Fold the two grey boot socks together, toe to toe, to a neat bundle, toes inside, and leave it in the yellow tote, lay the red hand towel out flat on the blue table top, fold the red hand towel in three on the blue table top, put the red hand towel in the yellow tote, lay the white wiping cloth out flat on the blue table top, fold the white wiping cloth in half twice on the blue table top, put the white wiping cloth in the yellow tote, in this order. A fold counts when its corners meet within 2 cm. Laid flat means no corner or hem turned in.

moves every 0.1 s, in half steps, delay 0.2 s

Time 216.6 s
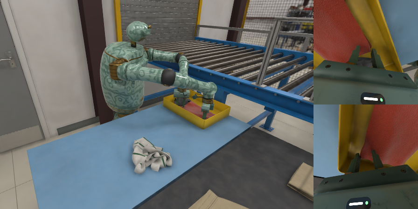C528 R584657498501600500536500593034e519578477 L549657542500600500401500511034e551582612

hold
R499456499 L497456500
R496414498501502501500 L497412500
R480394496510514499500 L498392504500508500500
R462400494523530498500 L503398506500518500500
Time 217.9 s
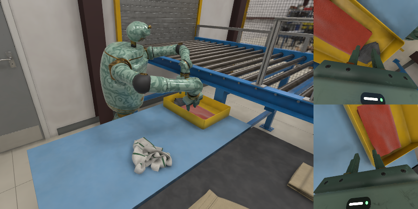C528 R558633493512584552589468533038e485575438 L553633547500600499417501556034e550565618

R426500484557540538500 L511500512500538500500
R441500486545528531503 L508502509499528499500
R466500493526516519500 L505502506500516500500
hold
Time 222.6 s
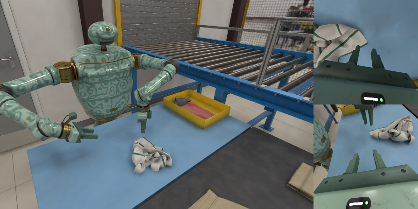C528 R432634421567550554563500422041e333585424 L487653456500600498507502600034e526574514

hold
hold
hold
hold
hold
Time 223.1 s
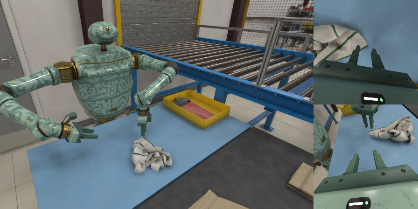C528 R432633421567550554563500422041e333585424 L487657456500600498507502600034e525578514

hold
L499498499
hold
L499500501
hold
L499504501
L497524500
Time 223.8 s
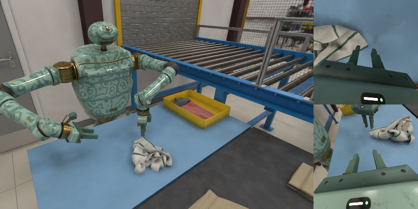C528 R432634421567550554563500422041e333585424 L486657456500600498507502600034e525578514

L496546498
L497544500
L499530501
L499516501
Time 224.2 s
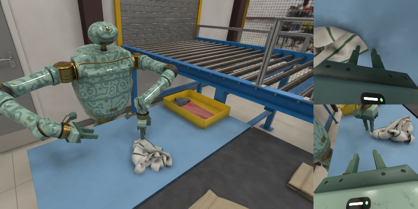C528 R432634421567550554563500422041e333585424 L486664456500600498507502600034e524581513

hold
L500510503
L500508503503502500489
L499506499
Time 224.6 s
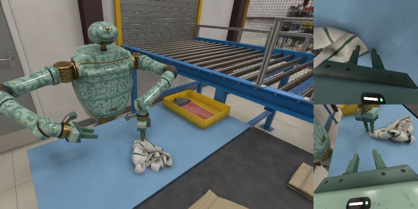C528 R432633421567550554563500422041e334585424 L486665456500600497507503600033e524583513

L500506497501500499490
L500504494
L500504494500500500494
L499504493499500501494
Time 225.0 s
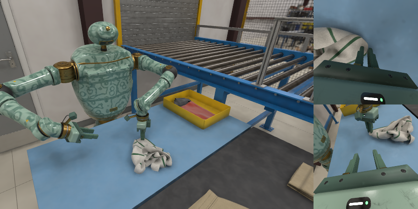C528 R432633421567550554563500422041e333585424 L486665455500600497507503600012e524583512

L500506494500500500495
hold
hold
L500504500
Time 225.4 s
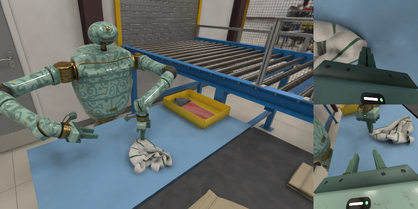C528 R432633421567550554563500422041e333585424 L486665454500600497507503600002e523583511

hold
hold
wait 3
L503488500499502499500
L503474500497504497500
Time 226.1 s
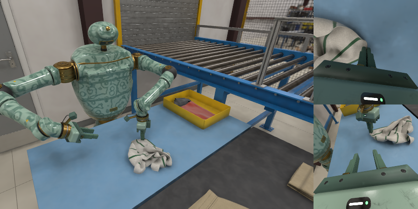C528 R432633421567550554563500422041e333585424 L486665454500600497507503600002e523583511

L506452500496508496500
L510430502495510494500
L515406502493514493500
L518390502492516491500
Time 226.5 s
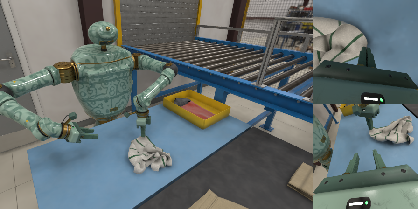C528 R432633421567550554563500422041e333585424 L487657453502600494512506599002e524579512

L518380502492518488500
L520374504492518488500
L523372504491518487500
L525374501492520486500
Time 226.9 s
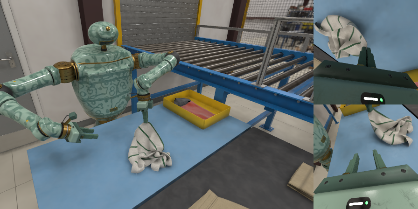C528 R432633421567550554563500422041e333585424 L491633453509599486525511596002e526563518

L528374501492522486500
L530374503491520484500
L532376503491520481500
L537376501489522480500
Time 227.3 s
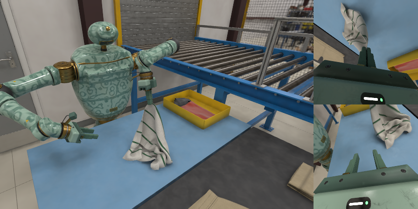C528 R432634421567550554563500422041e334585424 L497605454516596477541515590002e526546527

L537378501491522478500
L540380502490522477500
L541380503490524474500
L538386503490522471500
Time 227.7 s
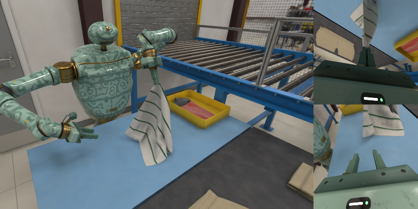C528 R432633421567550554563500422041e333585424 L505577454526590466558514580002e522532537

L523408501487520471500
L503440500487518471500
L479474501485514473500
L453504502485510475500
